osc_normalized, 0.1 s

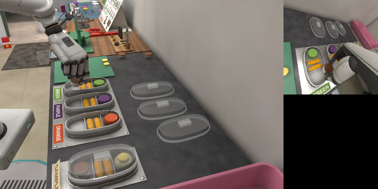R 401 176 85, -13 9 -99, 84 -52 -16, 22, tips 22 36 176, 21 97 178, 9 63 91, -14 60 82, -31 59 74. Base. Camera 666 -704 563, 1 84 -54, 100 -1 1

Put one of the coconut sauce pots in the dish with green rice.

[-0.046, 0.047, -0.035, 0.010, 0.012, -0.008, 0.90, 0.000, 0.000, 0.000, 0.000, 0.000, 0.000, 0.000, 0.000, 0.000, 0.000, 0.000, 0.000, 0.000, 0.000, 0.000, 0.000, 0.000, 0.000]
